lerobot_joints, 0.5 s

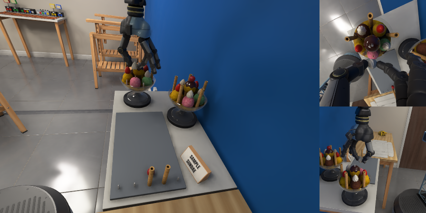R joints -20 36 -7 99 4 45 53, 724 171 229, 1 -1 -100, 75 -67 2, 21, tips 0 -24 175, 30 98 175, 0 20 178, -30 95 176. Torso joints 561. Camera 508 -415 462, 44 68 -59, 88 -46 12
{"j1.pos": -19.9, "j2.pos": 35.9, "j3.pos": -6.9, "j4.pos": 99.3, "j5.pos": 4.4, "j6.pos": 44.7, "j7.pos": 53.1, "grip.pos": 14, "thumb_x.pos": 0.0, "thumb_y.pos": -24.4, "thumb_z.pos": 175.4, "index_x.pos": 30.3, "index_y.pos": 97.8, "index_z.pos": 175.4, "middle_x.pos": 0.0, "middle_y.pos": 20.0, "middle_z.pos": 177.5, "ring_x.pos": -30.3, "ring_y.pos": 95.2, "ring_z.pos": 175.9, "t1.pos": 561.0}

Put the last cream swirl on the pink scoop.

{"j1.pos": -19.9, "j2.pos": 36.4, "j3.pos": -6.8, "j4.pos": 98.7, "j5.pos": 4.4, "j6.pos": 44.8, "j7.pos": 53.2, "grip.pos": 4, "thumb_x.pos": 0.0, "thumb_y.pos": -15.7, "thumb_z.pos": 172.4, "index_x.pos": 30.3, "index_y.pos": 98.1, "index_z.pos": 175.3, "middle_x.pos": 0.0, "middle_y.pos": 6.4, "middle_z.pos": 172.4, "ring_x.pos": -30.3, "ring_y.pos": 94.8, "ring_z.pos": 176.1, "t1.pos": 561.0}
